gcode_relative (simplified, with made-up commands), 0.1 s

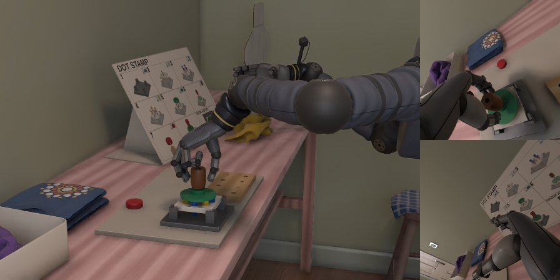R 596 -226 260, 14 99 6, 99 -14 -3, 96, tips 15 -12 123, 21 106 124, 4 106 125, -13 107 122, -28 104 102. L 521 330 115, 0 1 -100, -96 -27 0, 39, tips 15 -20 124, 24 -74 125, 6 -74 125, -10 -40 66, -22 -40 58. Base. Camera -49 1543 562, 39 -88 -26, -91 -41 0

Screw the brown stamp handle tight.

T2 G91 G1 X0.0 Y0.0 Z0.0 A0.1 B0.0 C10.7 S39.5
